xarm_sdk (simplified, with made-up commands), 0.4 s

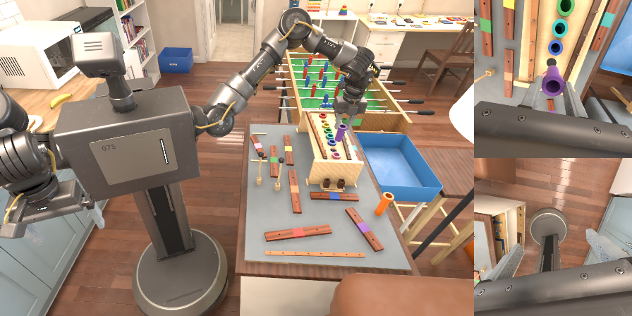R 358 -147 381, 0 0 -100, 0 -100 0, 110. L 93 773 265, 0 0 -100, 38 92 0, 36. Base. Camera 764 92 866, -70 24 -67, 33 95 0
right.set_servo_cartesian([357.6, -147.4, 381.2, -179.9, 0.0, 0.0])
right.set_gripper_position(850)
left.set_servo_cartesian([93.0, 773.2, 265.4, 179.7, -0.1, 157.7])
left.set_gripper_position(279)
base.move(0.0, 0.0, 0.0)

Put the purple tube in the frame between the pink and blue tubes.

right.set_servo_cartesian([358.4, -145.8, 381.3, -179.9, -0.1, 0.0])
left.set_servo_cartesian([90.7, 770.1, 216.5, 180.1, -0.1, 157.6])
left.set_gripper_position(233)
